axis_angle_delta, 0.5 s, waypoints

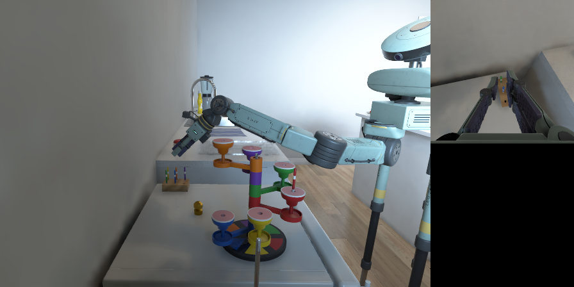R 998 -1 1014, 68 -18 -71, -25 -97 0, 17. Base. Camera 867 972 1292, -1 -97 -25, -100 1 0

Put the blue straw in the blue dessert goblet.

position: 1.2 -0.7 -6.4; rotation: -0.15 -0.02 -0.99 0.5
base: 0.0 0.0 0.0
